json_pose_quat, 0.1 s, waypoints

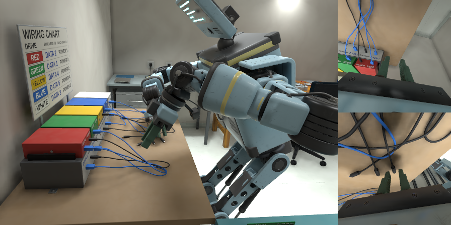R 372 -5 832, -25 44 -86, -88 -47 1, 23. L 451 391 1003, 49 1 -87, 0 100 1, 28. Base. Camera 458 948 1288, -11 -93 -34, -99 10 5
{"right": {"position": [0.372, -0.005, 0.832], "rotation": [0.130, -0.828, 0.496, 0.226], "gripper": 0.023}, "left": {"position": [0.451, 0.391, 1.003], "rotation": [0.254, 0.002, 0.967, 0.003], "gripper": 0.028}, "base": [0.000, 0.000, 0.000]}

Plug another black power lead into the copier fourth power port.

{"right": {"position": [0.374, -0.004, 0.831], "rotation": [0.131, -0.826, 0.501, 0.226]}, "left": {"position": [0.451, 0.390, 1.002]}}
